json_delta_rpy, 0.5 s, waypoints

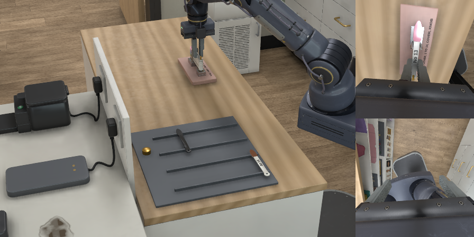R 251 -170 281, 0 0 -100, -31 -95 0, 110. L 567 204 84, 0 0 -100, -54 -84 0, 11. Base. Camera -666 1672 1000, 57 -63 -53, -75 -66 -2

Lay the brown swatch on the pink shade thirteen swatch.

{"right": {"position": {"x": -0.1, "y": -0.1, "z": 0.0}, "rotation": {"roll": -0.1, "pitch": 0.0, "yaw": 0.0}}, "left": {"position": {"x": -0.3, "y": 0.9, "z": 5.6}, "rotation": {"roll": 0.1, "pitch": 0.1, "yaw": 0.0}, "grip": 0.24}}
